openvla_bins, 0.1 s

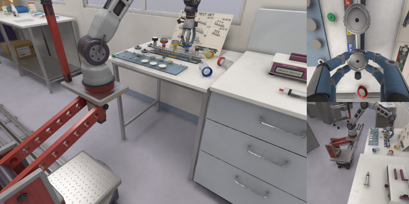R 230 -401 1225, 0 83 56, 59 -45 67, 34, tips 19 -25 146, 18 25 146, -18 25 146, -18 -26 147. Base. Camera 1316, 0 -83 -55

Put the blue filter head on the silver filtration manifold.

128 128 128 128 164 152 40 128 128 128 128 128 128 128 127 127 128 128 128 128 128 128
